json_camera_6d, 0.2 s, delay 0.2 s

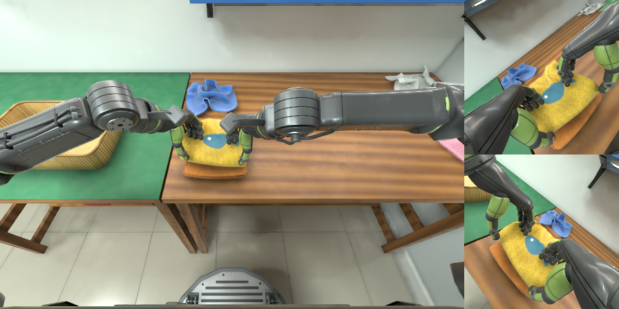R 11 -12 509, -20 66 73, -35 -74 58, 58, tips 15 11 124, 21 83 125, 4 83 125, -12 84 121, -27 85 109. L -104 -25 520, 20 66 72, -34 74 -58, 58, tips 15 -10 125, 21 -83 125, 4 -83 125, -13 -83 121, -28 -86 109. Base. Head 0 52. Camera 489, 0 -62 -78
{"right": {"position": [0.011, -0.012, 0.509], "rotation": [-0.917, 0.137, -0.374, -0.346, -0.739, 0.578], "gripper": 0.058, "thumb": [0.015, 0.011, 0.124], "index": [0.021, 0.083, 0.125], "middle": [0.004, 0.083, 0.125], "ring": [-0.012, 0.084, 0.121], "little": [-0.027, 0.085, 0.109]}, "left": {"position": [-0.104, -0.025, 0.520], "rotation": [0.920, 0.130, -0.369, -0.338, 0.740, -0.582], "gripper": 0.058, "thumb": [0.015, -0.010, 0.125], "index": [0.021, -0.083, 0.125], "middle": [0.004, -0.083, 0.125], "ring": [-0.013, -0.083, 0.121], "little": [-0.028, -0.086, 0.109]}, "base": [0.000, 0.000, 0.000], "head": [-0.001, 0.899]}

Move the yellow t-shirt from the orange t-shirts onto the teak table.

{"right": {"position": [0.010, -0.006, 0.518], "rotation": [-0.917, 0.137, -0.374, -0.346, -0.740, 0.577], "gripper": 0.058, "thumb": [0.015, 0.010, 0.124], "index": [0.021, 0.083, 0.125], "middle": [0.004, 0.083, 0.125], "ring": [-0.013, 0.084, 0.121], "little": [-0.027, 0.086, 0.109]}, "left": {"position": [-0.104, -0.018, 0.528], "rotation": [0.920, 0.130, -0.369, -0.338, 0.740, -0.582], "gripper": 0.058, "thumb": [0.015, -0.010, 0.124], "index": [0.021, -0.084, 0.125], "middle": [0.004, -0.083, 0.125], "ring": [-0.013, -0.083, 0.121], "little": [-0.028, -0.086, 0.109]}, "base": [0.000, 0.000, 0.000], "head": [0.001, 0.899]}
